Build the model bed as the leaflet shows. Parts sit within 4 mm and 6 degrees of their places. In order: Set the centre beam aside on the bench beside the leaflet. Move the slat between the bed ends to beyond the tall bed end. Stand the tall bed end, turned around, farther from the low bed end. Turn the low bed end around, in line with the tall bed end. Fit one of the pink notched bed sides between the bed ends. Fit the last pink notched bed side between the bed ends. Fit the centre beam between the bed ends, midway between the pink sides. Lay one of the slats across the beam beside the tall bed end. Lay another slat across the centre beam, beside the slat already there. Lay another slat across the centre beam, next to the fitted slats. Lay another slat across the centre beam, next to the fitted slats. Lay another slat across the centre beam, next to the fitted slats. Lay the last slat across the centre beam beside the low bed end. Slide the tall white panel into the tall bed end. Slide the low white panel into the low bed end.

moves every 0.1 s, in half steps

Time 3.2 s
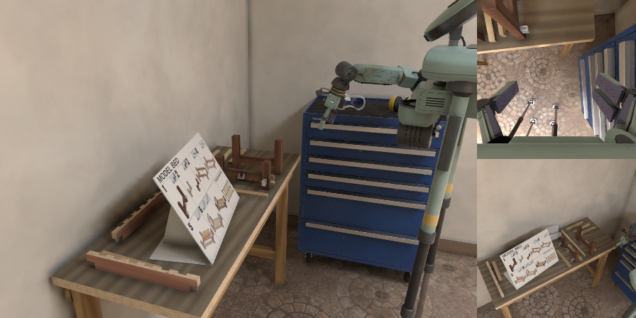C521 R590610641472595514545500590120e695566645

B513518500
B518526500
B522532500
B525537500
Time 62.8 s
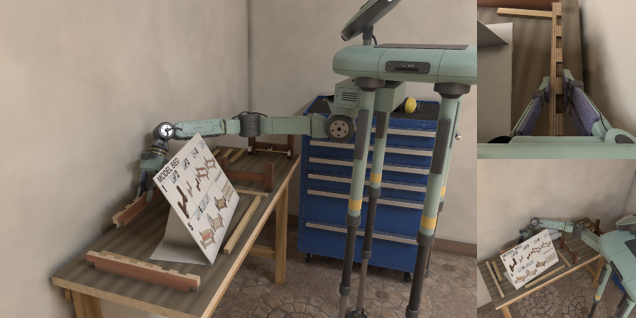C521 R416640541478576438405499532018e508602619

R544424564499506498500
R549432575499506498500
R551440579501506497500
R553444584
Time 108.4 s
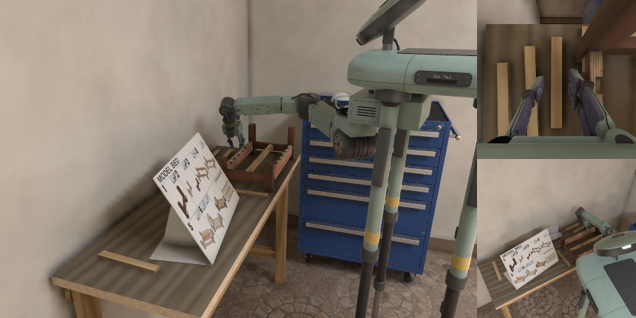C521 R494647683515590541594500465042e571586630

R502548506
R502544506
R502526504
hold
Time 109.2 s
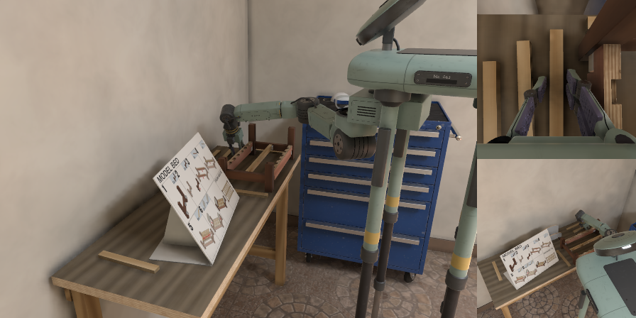C521 R494655684515590541594500465031e570590630

hold
hold
hold
hold
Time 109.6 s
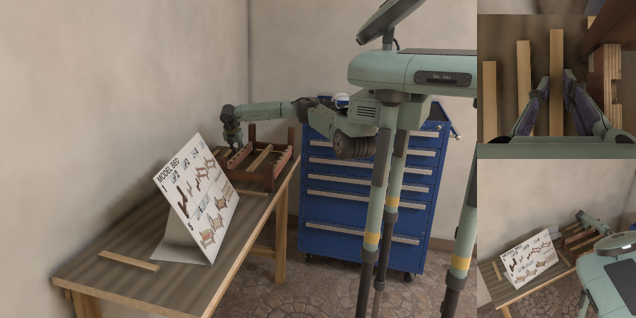C521 R494655684515590541594500465023e570590630

hold
hold
hold
R498482501500498500500
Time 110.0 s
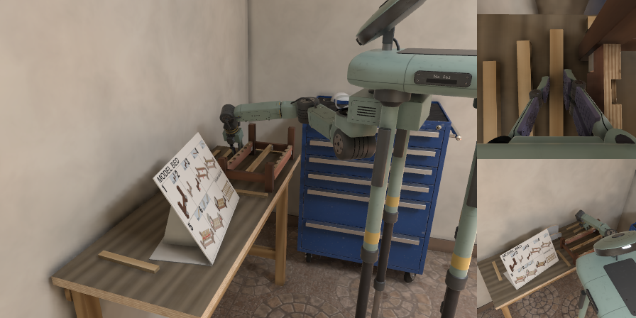C521 R494655684515590541594500465023e570590630

R494464501500494500500
R481454502499484498500
R471456504499476498500
R466458501497468497500
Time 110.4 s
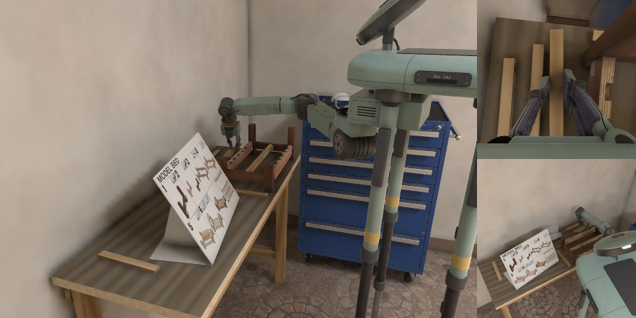C521 R490646684511590542597499478023e569586630

R466456501498462496500
R474454500498460496500
R484454498498462496500
R498452496498462496500
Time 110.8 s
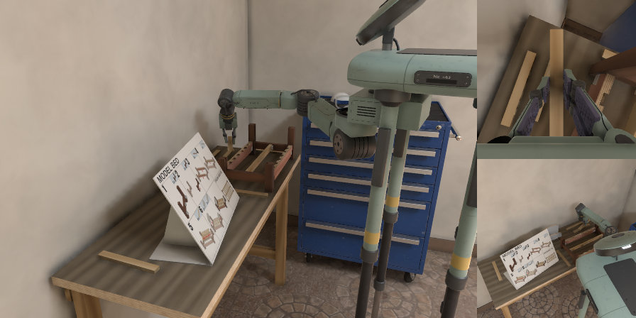C521 R485636684501590543600496506023e570582629

R513450495500462496500
R528456488499460494500
R539462485501460493500
R549476482501462493500
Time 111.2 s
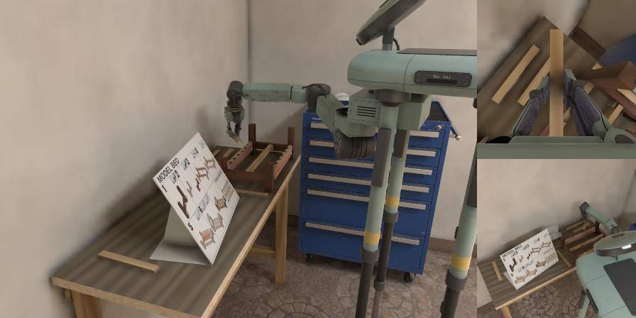C521 R491627681493590543594491534023e581577630

R554488479501462493500
R560500477502462495500
R563506475502462495500
R564508477502462495500
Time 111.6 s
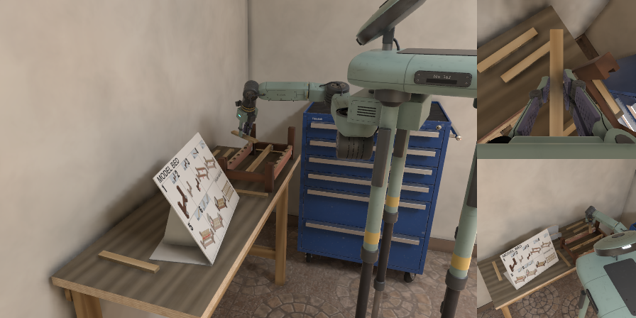C521 R504627676485589542580486558023e599575631

R562508478503462497500
R563508480501462497500
R566506481501460497500
R565502483501460497500
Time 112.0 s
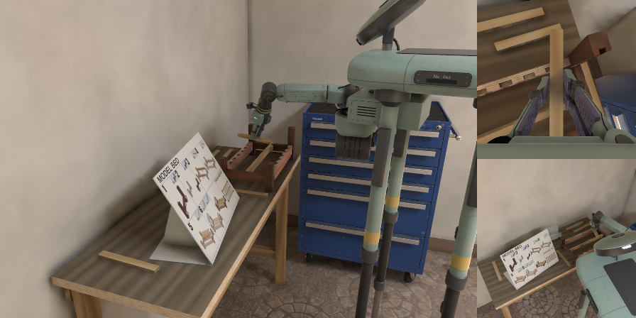C521 R517629672475589538561484578023e618577628

R563504484502462499500
R557506487502464499500
R554510488501466497500
R539514490499474498500
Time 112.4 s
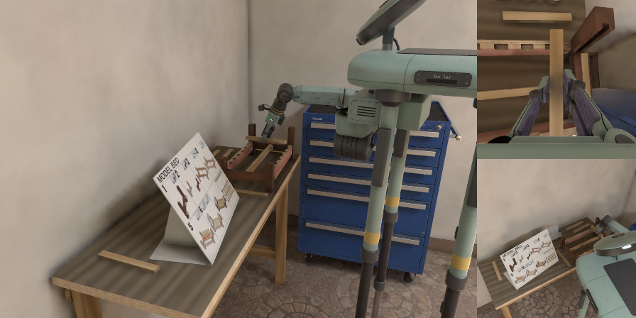C521 R528630669468589533541482589023e634581622

R525518494500482500500
R512514497500492500500
hold
hold
hold
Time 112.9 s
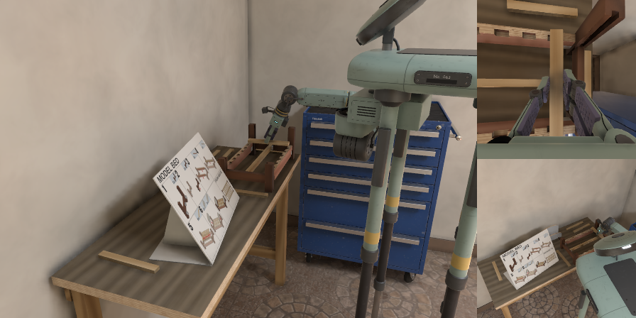C521 R532632669465589530534482592023e638584621

R497508499499500498500
R497518499
R499520498
R500512500
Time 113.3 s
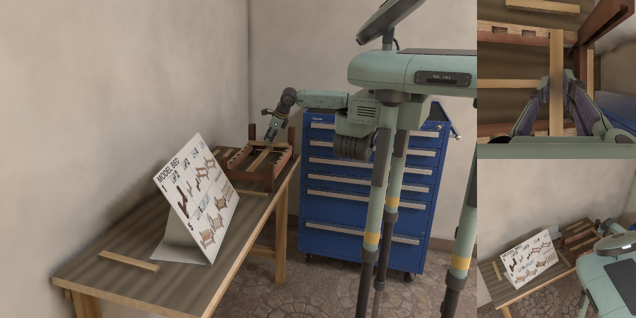C521 R531635668466589530534482592023e638584621

R498506501
R496504502
R496504502
R500504500501500502500
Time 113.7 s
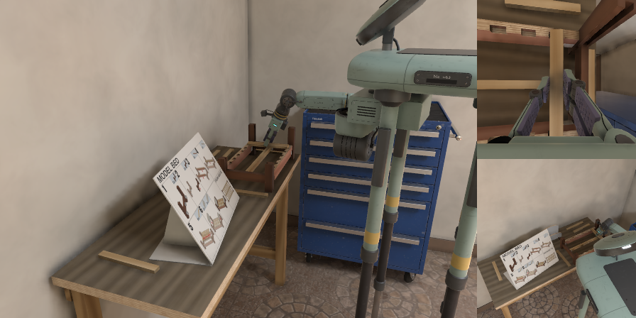C521 R531636669466589530534482592023e637585622

R501502497500500504500
R500502496497500503500
R499504498489500505500
R502506504481500506500
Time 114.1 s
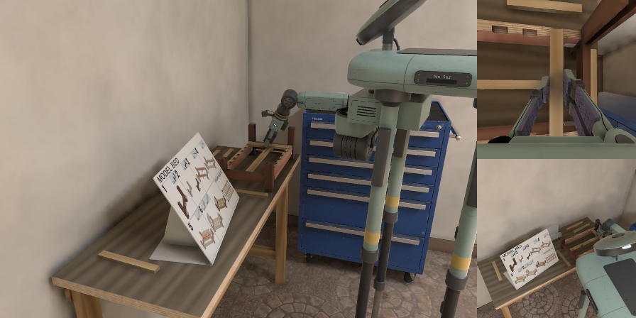C521 R531636668464589529534484593023e638587621

R502508506478500509500
R502506506482500508500
R502504504489500505500
hold
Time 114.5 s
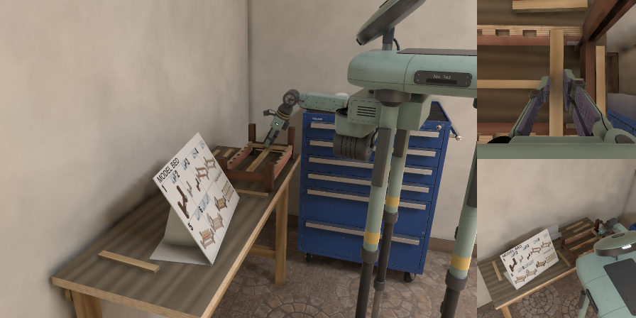C521 R531638669459590516535499594023e638591622

hold
R498502501500500500515
hold
hold
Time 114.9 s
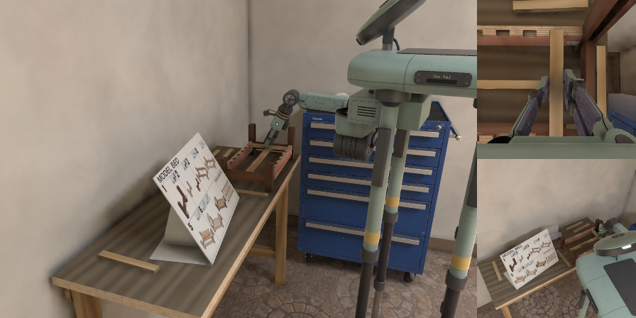C521 R531638669459590515534500594028e638591622

hold
hold
hold
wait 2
R504480498
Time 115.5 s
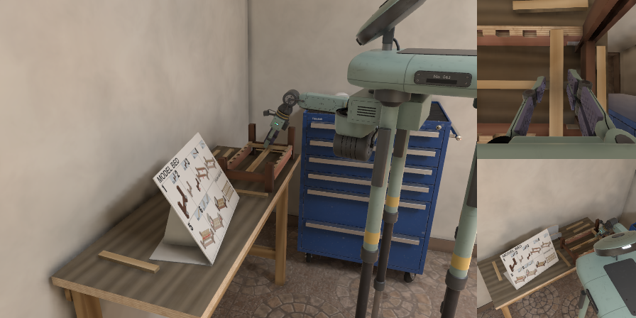C521 R531638669459590515534500594038e638591622

R508462499
R509458507501500502500
R510466519502500504500
R509478535502500506500
